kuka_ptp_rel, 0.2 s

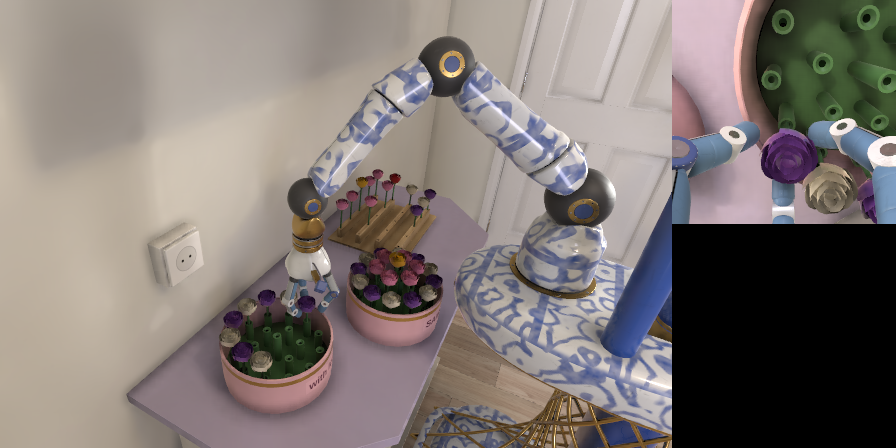R joints -13 47 23 98 -26 41 30, 482 250 115, 0 1 -100, 94 33 0, 41, tips 0 -29 147, 25 14 146, -24 13 146. Torso joints 584. Base. Camera 96 815 725, 43 -74 -52, -86 -51 3

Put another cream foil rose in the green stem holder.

PTP_REL {A1 0.41, A2 -1.37, A3 0.58, A4 0.14, A5 0.64, A6 1.21, A7 -0.44}
GRIP(43.3)
